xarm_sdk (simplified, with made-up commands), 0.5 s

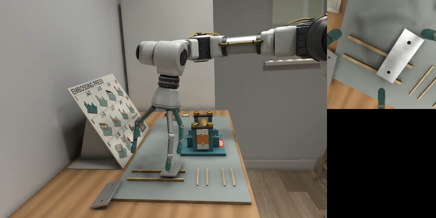R 570 -52 60, 18 3 -98, -95 28 -16, 153, tips 0 -83 200, 72 41 200, -71 41 200. Base. Camera 556 721 379, -1 -97 -23, -100 2 -6
arm.set_servo_cartesian([570.4, -52.5, 59.7, -170.8, 4.7, -105.5])
arm.set_gripper_position(741)
arm.move_thumb(0.0, -83.2, 199.6)
arm.move_index(71.5, 41.4, 199.8)
arm.move_middle(-71.1, 41.1, 199.9)
base.move(0.0, 0.0, 0.0)

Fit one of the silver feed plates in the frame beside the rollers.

arm.set_servo_cartesian([572.0, -52.1, 51.6, -170.8, 4.7, -105.3])
arm.set_gripper_position(744)
arm.move_thumb(0.0, -83.4, 199.6)
arm.move_index(71.9, 41.5, 199.7)
arm.move_middle(-71.5, 41.3, 199.8)
